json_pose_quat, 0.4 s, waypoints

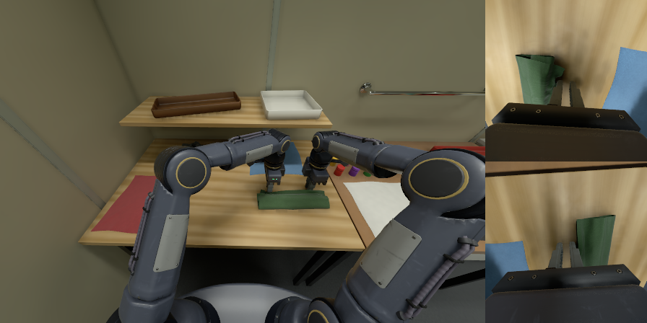R 479 -276 21, -5 0 -100, -100 0 5, 13. L 480 -112 22, -4 0 -100, 100 0 -4, 13. Base. Head 0 42. Camera 57 -1 549, 74 0 -67, 0 -100 0
{"right": {"position": [0.479, -0.276, 0.021], "rotation": [0.017, 0.708, -0.706, -0.017], "gripper": 0.013}, "left": {"position": [0.480, -0.112, 0.022], "rotation": [0.015, -0.708, -0.706, 0.016], "gripper": 0.013}, "base": [0.000, 0.000, 0.000], "head": [-0.001, 0.735]}

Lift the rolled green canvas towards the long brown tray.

{"right": {"position": [0.482, -0.275, 0.035], "rotation": [0.002, 0.708, -0.706, -0.003]}, "left": {"position": [0.482, -0.112, 0.034], "rotation": [0.003, -0.708, -0.706, 0.002]}, "head": [-0.001, 0.736]}
